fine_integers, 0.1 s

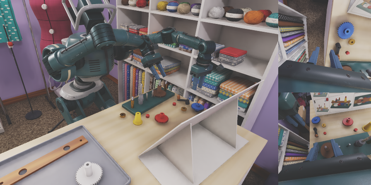R 421 132 129, 71 -9 -70, -13 -99 0, 41. L 590 233 88, 0 -1 -100, -31 -95 1, 35. Base. Camera 843 -605 520, -52 69 -51, 78 62 4
42079,13169,12896,28472,-1886,11966,4076,59012,23257,8794,30909,-4840,26,3477,0,0,0

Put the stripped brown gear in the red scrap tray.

42081,13169,12698,28490,-1887,11931,4076,59010,23266,8802,30908,-4837,29,3477,0,6,2
